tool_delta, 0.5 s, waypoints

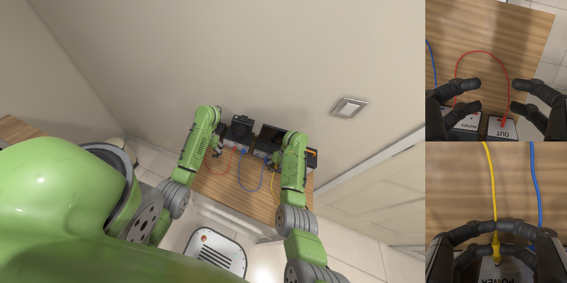R 343 715 363, 0 100 1, -90 0 43, 0, tips 18 -6 130, 18 6 131, -18 10 128, -18 -10 129. L -19 614 402, 0 100 0, -97 0 25, 40, tips 19 28 131, 18 -28 131, -18 -28 131, -18 28 131. Base. Camera 744, 0 79 61, 100 0 0

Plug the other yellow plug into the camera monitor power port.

R489500500t500525476i500463460m500465468r500536468 L500500500500500500501t500500500i500500500m500500500r500500500 B500500500
